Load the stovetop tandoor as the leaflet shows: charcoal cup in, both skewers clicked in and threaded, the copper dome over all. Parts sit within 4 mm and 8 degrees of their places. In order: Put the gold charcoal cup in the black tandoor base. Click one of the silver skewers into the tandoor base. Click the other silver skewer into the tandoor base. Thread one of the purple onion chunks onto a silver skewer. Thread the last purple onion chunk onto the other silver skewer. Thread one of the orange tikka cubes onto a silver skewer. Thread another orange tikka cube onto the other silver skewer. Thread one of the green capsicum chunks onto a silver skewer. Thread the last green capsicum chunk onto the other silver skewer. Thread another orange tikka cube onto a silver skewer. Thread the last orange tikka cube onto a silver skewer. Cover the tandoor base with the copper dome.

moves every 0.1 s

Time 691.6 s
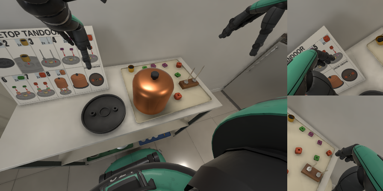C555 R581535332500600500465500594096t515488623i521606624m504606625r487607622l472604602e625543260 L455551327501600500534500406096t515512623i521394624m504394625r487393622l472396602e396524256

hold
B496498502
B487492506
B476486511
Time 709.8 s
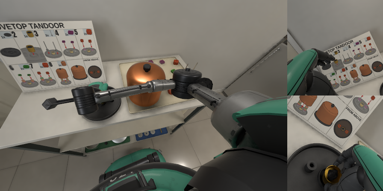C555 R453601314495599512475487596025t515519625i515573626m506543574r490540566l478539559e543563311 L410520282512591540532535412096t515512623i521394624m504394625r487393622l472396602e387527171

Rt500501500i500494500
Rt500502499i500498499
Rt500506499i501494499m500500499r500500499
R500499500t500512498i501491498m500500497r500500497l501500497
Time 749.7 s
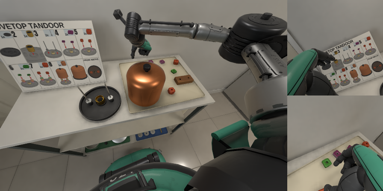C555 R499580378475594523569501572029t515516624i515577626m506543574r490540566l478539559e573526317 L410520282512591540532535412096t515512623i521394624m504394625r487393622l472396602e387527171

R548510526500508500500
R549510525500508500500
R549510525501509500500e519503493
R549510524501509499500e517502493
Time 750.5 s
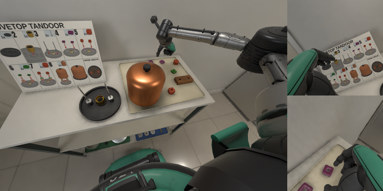C555 R537588398481594528583500555029t515516624i515577626m506543574r490540566l478539559e586530312 L410520283512591540532535412096t515512623i521394624m504394625r487393622l472396602e387527171

R508501504
hold
hold
hold
R501505502
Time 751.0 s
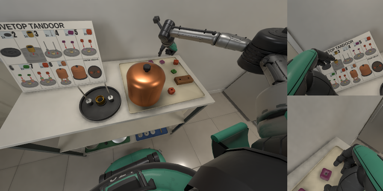C555 R539589399481594528584500554029t515516624i515577626m506543574r490540566l478539559e587530312 L410520283512591540532535412096t515512623i521394624m504394625r487393622l472396602e387527171

R503511506
R505521510
R506529514
R506532512
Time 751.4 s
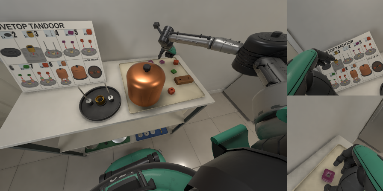C555 R541597403481594528584501554029t515516624i515577626m506543574r490540566l478539559e584534313 L410520283512591540532535412096t515512623i521394624m504394625r487393622l472396602e387527171

R503529507501499500500
R502522503
R501514501e496503502
R500507500
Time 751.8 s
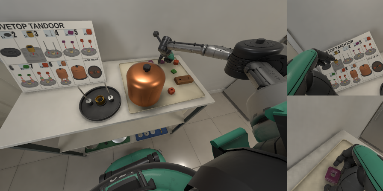C555 R542607405481594529584500555029t515516624i515577626m506543574r490540566l478539559e582538314 L410520282512591540532535412096t515512623i521394624m504394625r487393622l472396602e387527171

hold
hold
hold
R500502500t500505500i500494500
R500501500
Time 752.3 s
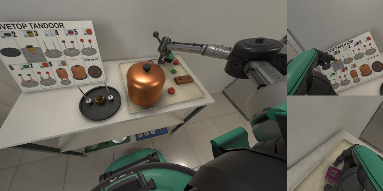C555 R542607406481594529584500555029t515517624i515577626m506543574r490540566l478539559e582537314 L410519282512591540532535412096t515512623i521394624m504394625r487393622l472396602e387527171

R500500500
Rt500504500i500493500
Rt500504500i500493500
Rt500504500i500493499
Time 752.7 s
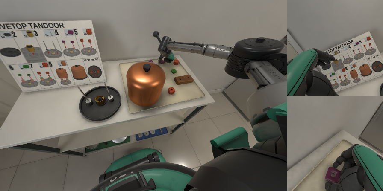C555 R542607406481594529584500555020t516522625i515572626m506543574r490540566l478539559e582537314 L410519282512591540532535412096t515512623i521394624m504394625r487393622l472396602e387527171

R500500499t499504500i500492499
Rt500501500i500497499
Rt500504499i501494499r500500499
R500499500t500509498i501491498m500500497r500500497l501500498
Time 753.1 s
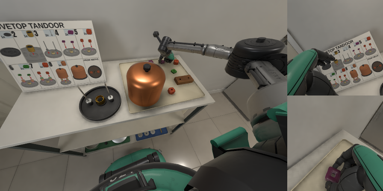C555 R542607405481594529583500555018t515523625i515568626m506543574r490540566l478539559e582537313 L410519282512591540532535412096t515512623i521394624m504394625r487393622l472396602e387527171

R500494500t500511498i501489498
R500486500t500506499i500493499m500500497r500500497l501501497
R500474500i500495499m500500497r500500497
R498464499t501505499m500500497l500500498
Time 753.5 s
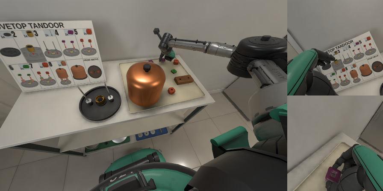C555 R542601405481594529584500555017t515524625i515568626m507543571r490540562l479540556e583535313 L410519282512591540532535412096t515512623i521394624m504394625r487393622l472396602e387527171

R492458494500497500500m500500497r500501497l500500498
R484457488500493499500i501494499m500500497e508483497
R472467481500489499500t500506499m500501498l500501499e505484498
R462479475499486500500t500507498i501493498r500501499l500501499
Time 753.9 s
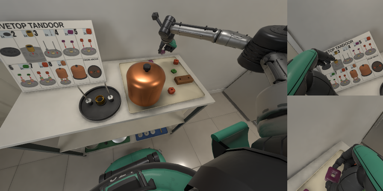C555 R535584400479594527578499562017t515524625i515568626m507544567r490541560l479540554e586529312 L410519282512591540532535412096t515512623i521394624m504394625r487393622l472396602e387527171

R457485472499484500500t500508498i501492498m500501498r500501498l500501498
R456486471499484499500t501510498i501491498m500500498
R457486471500484499500t501511498i501490498m500500497r500501498l500501498e497494501
R458486470500484500500t501509498i501491498r500501498e497493501
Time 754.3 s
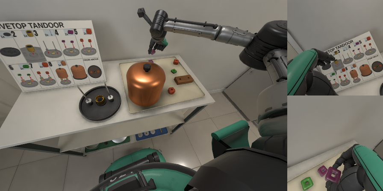C555 R516578388474594521561499579017t515524624i515568626m507544565r490542558l478541552e586527312 L410519282512591540532535412096t515512623i521394624m504394625r487393622l472396602e387527171

R460486468499483500500t500508499i501492498e497494501
R462486465499483500500t500506499i501493498e497494501
R464486463499483500500t500505499i501495499m500500501r500500501l501499501e496492501
R467486461499483500500m500500502r500499502
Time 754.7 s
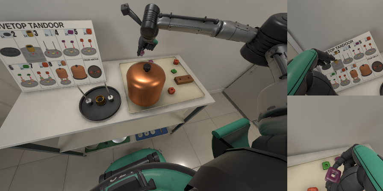C555 R500572373470595514540499592017t515524624i515568625m507544563r490543557l478542552e584524312 L410519282512591540532535412096t515512623i521394624m504394625r487393622l472396602e387527171

R469486458500483500500t501507499i501494499
R472486457500483499500t501508498i501492498
R475486456499483499500t501509498i501491498m500500499r499501499
R477486454499484500500t501510498i501490498l500501499e497492500
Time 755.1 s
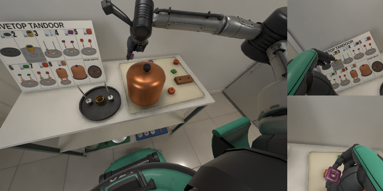C555 R487566354469595506516499599017t515524624i515568625m507544565r490542558l479541553e583522313 L410519282512591540532535412096t515512623i521394624m504394625r487393622l472396602e387527171

R479486452500484500500t501511498i502489498m500501498r500501498e499489499
R481487452500484500500i502488497l500501499
R481487452499483499500
R481489453499484499500
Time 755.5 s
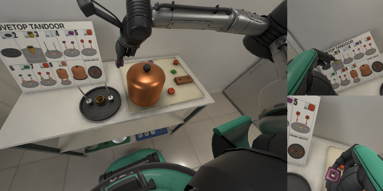C555 R478561333469595498492499600017t515524624i516567626m507545563r490543557l478542551e581518313 L410520283512591540532535412096t515512623i521394624m504394625r487393622l472396602e387527171

R484499461500487500500
R488511470499489500500t501510498i501491498
R493516483499494500500t501509498i501492498
R498514494t500505499i500496499
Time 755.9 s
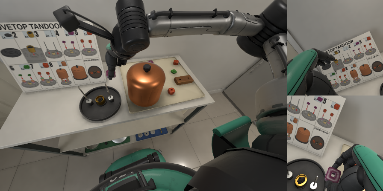C555 R473563320470595493477500597017t516524624i516567626m507545563r490543556l478542551e578519315 L410520283512591540532535412096t515512623i521394624m504394625r487393622l472396602e387527171

R500508499m500499502r500499501l501499501e500499500
Ri500495499m500499503r500499502l501499502e501499500
R500500500500499500500
hold
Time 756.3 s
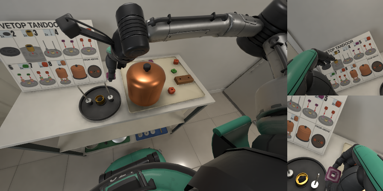C555 R473565319470595493476500597017t515524624i515568626m507544566r490542558l479541553e578519314 L410519282512591540532535412096t515512623i521394624m504394625r487393622l472396602e387527171

hold
R495502499
R489504498
R483508497500499500500
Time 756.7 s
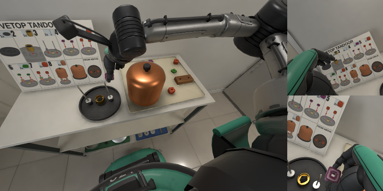C555 R471566319470595492476500597017t515524624i515568626m507544566r490542559l479541553e576519315 L410519282512591540532535412096t515512623i521394624m504394625r487393622l472396602e387527171

R481511497
R487512497
R495513499e495503502
R499513500e499503501
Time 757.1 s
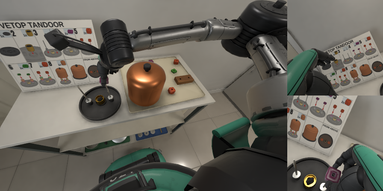C555 R465571318470595492475500597017t515524624i515568626m507544566r490542559l479541553e570521317 L410519282512591540532535412096t515512623i521394624m504394625r487393622l472396602e387527171

R500515500e500506501
R500521500e499510501
R500528500e497512501
R500534500e498516502
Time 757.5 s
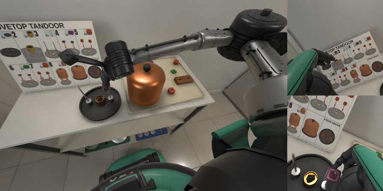C555 R465581318470595492475500597017t515524624i515568626m507544566r490542559l479541553e569525318 L410520283512591540532535412096t515512623i521394624m504394625r487393622l472396602e387527171

R500538500e497519502
R500535500e497517501
R500529500e497514500
R500520500
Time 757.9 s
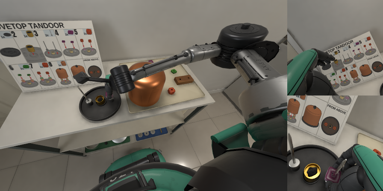C555 R465596318470595492475500597017t515524624i515568626m507544566r490542559l479541553e568532318 L410520282512591540532535412096t515512623i521394624m504394625r487393622l472396602e387527171

R500513500
R500506500
hold
Rt500507499i501494499
Rt500508498i501492498
Rt500506499i501494499m500500499
Rt500502500i500498500m500500499
Rt500499500i500501500m500500501
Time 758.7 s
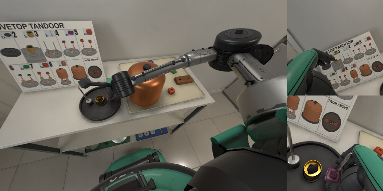C555 R465599318470595492475500597018t515524624i515568626m507544565r490542559l479541553e567534318 L410520283512591540532535412096t515512623i521394624m504394625r487393622l472396602e387527171

Rt500499500i500502500m500500501
R500499500t500498500i500502500
R500494500t500497500i500503500
R501487500t500494500i500507500m500500501r500500501l500500501
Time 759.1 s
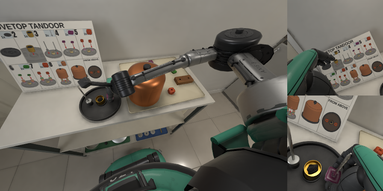C555 R465598318470595492475500597021t515521624i515570626m507544566r490542559l479541553e567534318 L410520282512591540532535412096t515512623i521394624m504394625r487393622l472396602e387527171

R501475500i500507500m500499504r500500503l500499503
R500463500m500500506r500500504l500499504e504480500
R500454499m500500506l500499504e504475499
R500449500l501499503e505475498
